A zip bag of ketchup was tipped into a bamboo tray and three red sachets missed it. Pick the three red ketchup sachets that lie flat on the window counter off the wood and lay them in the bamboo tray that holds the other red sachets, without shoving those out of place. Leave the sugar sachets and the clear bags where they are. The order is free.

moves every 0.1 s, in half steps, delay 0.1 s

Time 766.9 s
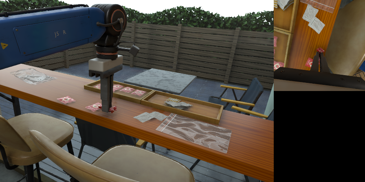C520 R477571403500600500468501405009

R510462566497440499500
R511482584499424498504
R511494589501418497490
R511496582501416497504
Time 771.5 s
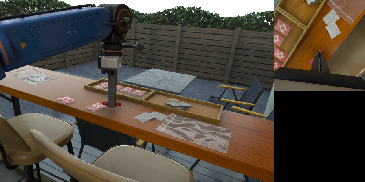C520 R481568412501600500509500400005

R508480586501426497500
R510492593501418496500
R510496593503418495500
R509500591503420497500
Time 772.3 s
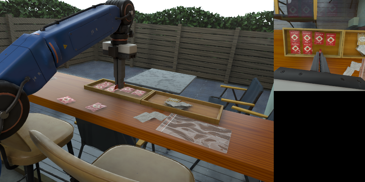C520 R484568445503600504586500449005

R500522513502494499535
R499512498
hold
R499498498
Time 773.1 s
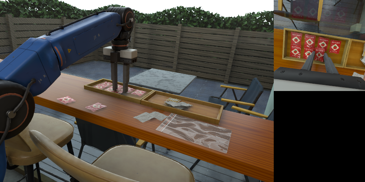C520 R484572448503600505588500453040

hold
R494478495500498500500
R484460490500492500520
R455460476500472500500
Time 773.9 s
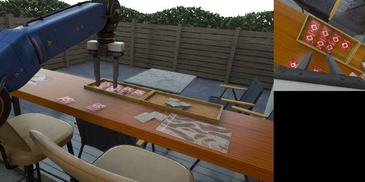C520 R466566439501600503600499499060

R401494449496412501500
R403496450496414501500
R406498452496422501500
R417504456498438501500
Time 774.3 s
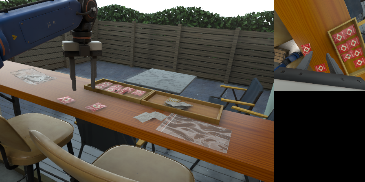C520 R446566428500600501583500556060

R433510466498454501500
R456518478498472501500
R475520487500488500500
R489512493500496500500
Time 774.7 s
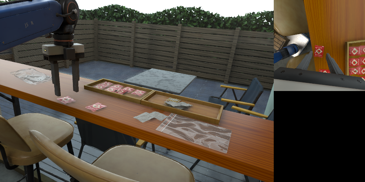C520 R436570423500600500568500574060

hold
R498498501
hold
hold
hold
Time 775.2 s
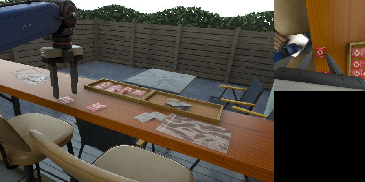C520 R436571423500600500567500574060

R499506503500502500500
R497514505500504500500
R497518505
R497516503
R498510501
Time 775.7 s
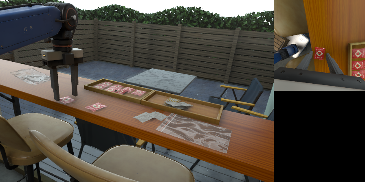C520 R436574424500600500569500573060

R498504501500502500460
R499500498500502500460
R499500498500500500460
hold
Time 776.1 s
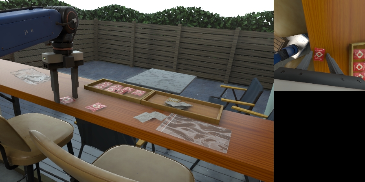C520 R436576424500600500569500572050

R497498499500500500490
R497498499500500500490
R497496499500500500490
R497496499500500500490
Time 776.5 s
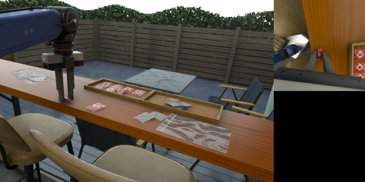C520 R436576424500600500569500572025

R498496501500500500490
hold
R499498498502500499493
hold
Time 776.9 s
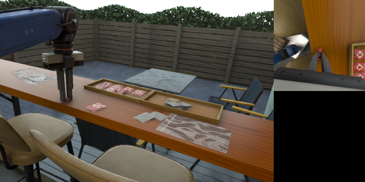C520 R436576424500600500569501572015

R497496497500500500497
hold
hold
hold
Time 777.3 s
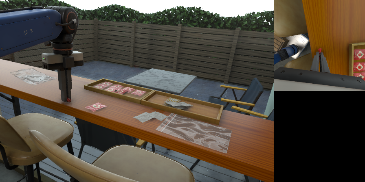C520 R436576424500600500569500572006

R500484500
R503468501500502500500
R521452506500514500500
R543448512500528500500
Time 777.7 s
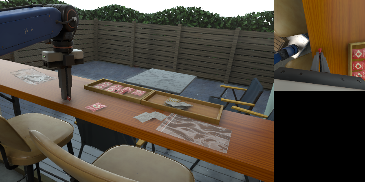C520 R437570425500600500572500570006

R576462523503548501500
R601482530503566501500
R617494533502578499500
R619498534502584499500
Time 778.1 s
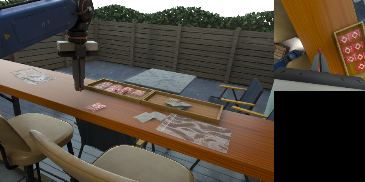C520 R453566430498600502592501540006

R619498534503586497500
R619498534503584497500
R610498531503572497500
R599502528503560497500
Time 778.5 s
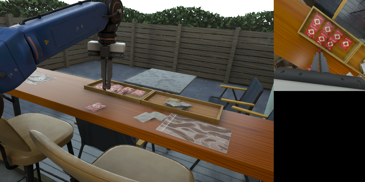C520 R478566437500600504598501482005

R580508523501544497500
R564516518501530497500
R536524510501514497500
R513522502502504499535
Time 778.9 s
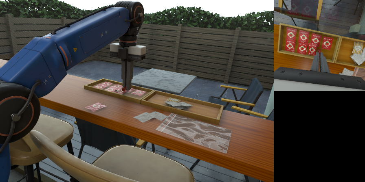C520 R494569442502600504589500454005

R499514498500500500500
R499504498
R497498499
hold
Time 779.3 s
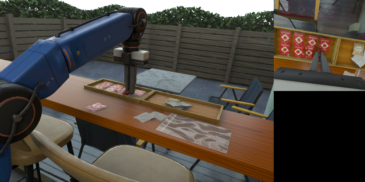C520 R495572442502600504589500454039

hold
hold
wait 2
R496478495
R490462488500502500520
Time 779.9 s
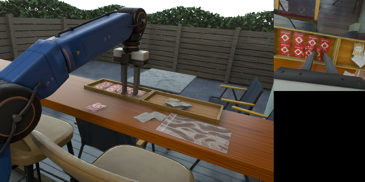C520 R495572442502600504589500454040

R469462468500506500500
R446474446498510501500
R425482425498514501500
R416492417496516501500
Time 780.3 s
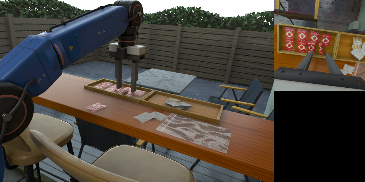C520 R487566435502600504586500449060

R418496417497516503500
R426500424497516503500
R439504437497512503500
R449510451496508501500
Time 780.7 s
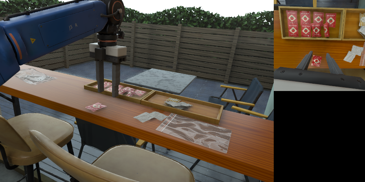C520 R470567417501600501579500439060

R468518470498504501500
R482520483
hold
R497502499
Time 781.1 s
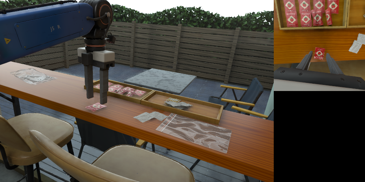C520 R466571413501600500578500438060

R498498501
hold
R497498499500502500500
R497504499
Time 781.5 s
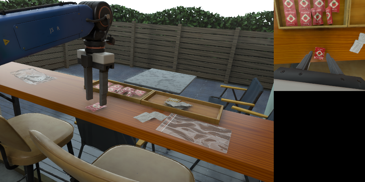C520 R466571413501600500578500438060

R497512499499502503500
R499516498499502503500
R499516498
R497510497
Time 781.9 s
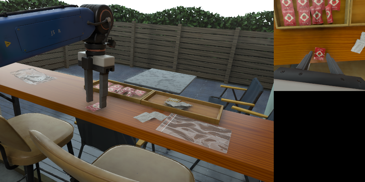C520 R466575413499600500577500437060

R497504499500502500481
R498500501
R498500501502500499468
hold
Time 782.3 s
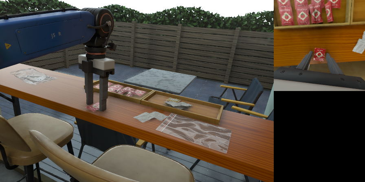C520 R466576413499600500577500436054

R500498500500500500460
R498498501500500500490
R497498499500500500493
hold
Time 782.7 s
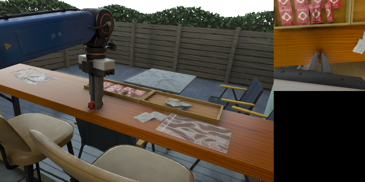C520 R466576413500600500577500436014

hold
hold
R497498499500500500497
hold
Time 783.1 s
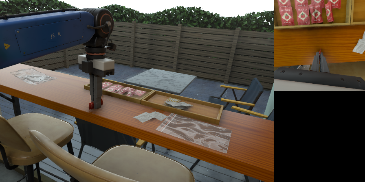C520 R466576413499600500577501436002

R497498499500500500504
hold
hold
R497484499
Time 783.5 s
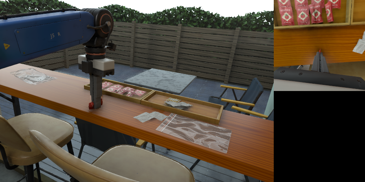C520 R466576413500600500577501436003

R500470500
R513454509500496500500
R529450520500494500500
R557462541501490497500
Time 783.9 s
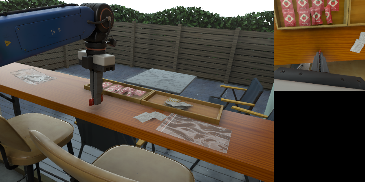C520 R468569414500600500578501437003

R580478555503486497500
R595492563503482497500
R597498564503482497500
R590500560503484497500
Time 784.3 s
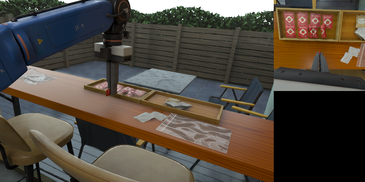C520 R484566425501600502584500446003

R581502552503488497500
R565504543503490497500
R552512534
R532516522
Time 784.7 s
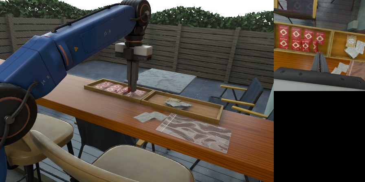C520 R501568436502600504588500453003

R516520510502498499537
R504512501
hold
R499498498
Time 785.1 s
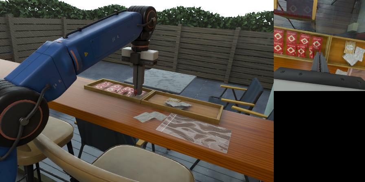C520 R503571438502600505589501454003

hold
hold
R497496499
hold
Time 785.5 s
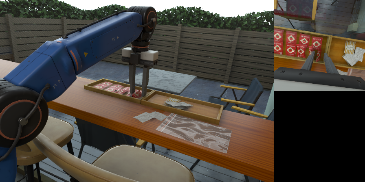C520 R503571438502600505589500454040

hold
hold
hold
hold
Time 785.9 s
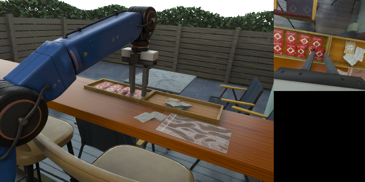C520 R503571438502600505589500454040

R497478497
R495458491499500498540
R485444473501500497540
R473440452501500497540
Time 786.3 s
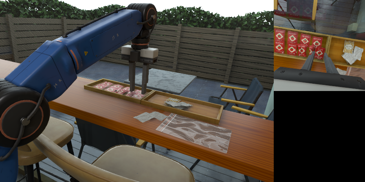C520 R503566437503600505589500454040

R462440432504500499540
R461452426504500499540
R462460432502500499540
R468468445501500497540
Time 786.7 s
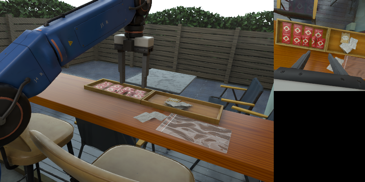C520 R496556424504600507589500454080

R477478461499500498540
R482482470500500500535
R491490484
hold
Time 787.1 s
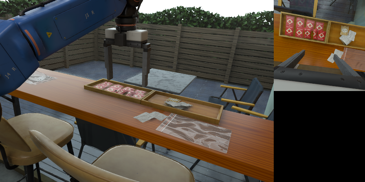C520 R492552416504600507589500454128

hold
hold
hold
hold
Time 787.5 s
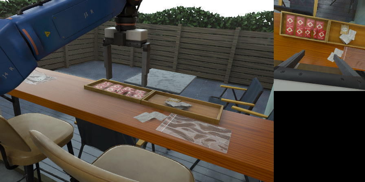C520 R492552416504600507589500454128

hold
hold
hold
hold
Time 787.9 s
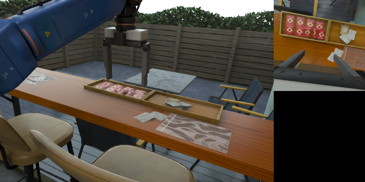C520 R491552416504600507589500454128

done
